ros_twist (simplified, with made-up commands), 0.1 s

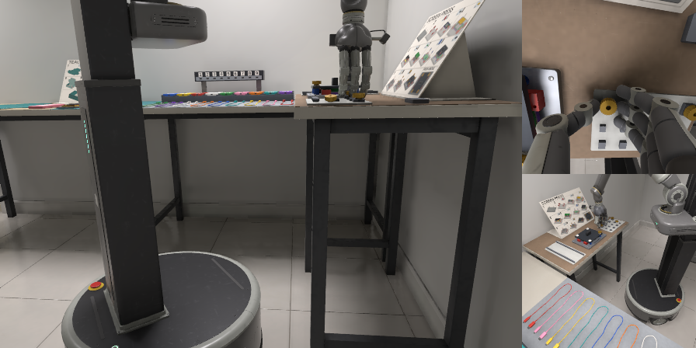R 518 -258 882, -4 -6 -100, -58 -81 8, 28, tips 0 -28 176, 30 20 178, 0 23 178, -30 20 178. Base. Camera -254 -997 909, 51 82 -26, 85 -53 -2

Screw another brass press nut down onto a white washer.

twist: {linear: {x: 0.000, y: 0.000, z: 0.000}, angular: {x: 0.00, y: 0.00, z: 0.00}}
gripper: {position: 0.012}
thumb: {thumb_x: 0.000, thumb_y: 0.049, thumb_z: -0.010}
index: {index_x: 0.000, index_y: -0.021, index_z: 0.000}
middle: {middle_x: 0.000, middle_y: -0.019, middle_z: -0.001}
ring: {ring_x: 0.000, ring_y: -0.021, ring_z: 0.000}
cmd_vel: {linear: {x: 0.000, y: 0.000}, angular: {z: 0.00}}
